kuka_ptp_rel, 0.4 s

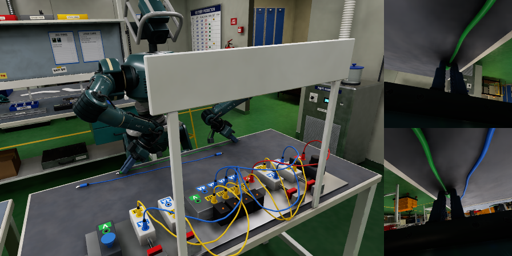R joints 87 22 -133 129 75 -101 23, 243 -247 16, 1 -71 -71, 100 1 0, 10. L joints 84 40 -133 133 61 -105 12, 246 311 16, 1 70 -71, -100 2 0, 10. Torso joints 380. Base. Camera 1161 -384 530, -83 42 -36, 46 89 -4

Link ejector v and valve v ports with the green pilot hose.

R: PTP_REL {A1 1.92, A2 1.24, A3 1.22, A4 2.66, A5 0.95, A6 -0.63, A7 0.97}
R: GRIP(0.0)
L: PTP_REL {A1 1.63, A2 1.44, A3 0.98, A4 2.32, A5 0.84, A6 -0.67, A7 0.81}
L: GRIP(0.4)
